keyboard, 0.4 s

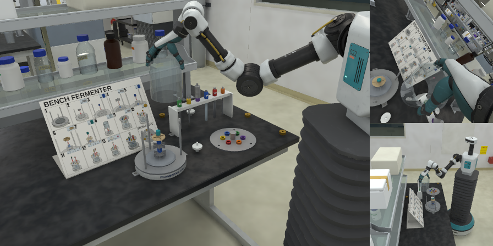R -88 358 1157, -4 100 0, -95 -3 31, 96, tips 16 -23 117, 21 117 118, 4 117 120, -13 114 117, -28 108 100. Base. Camera 710, -2 46 89, 100 4 0

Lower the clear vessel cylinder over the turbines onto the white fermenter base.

> a18 f5 s91 q8 l1 thumb 0 -1 -1
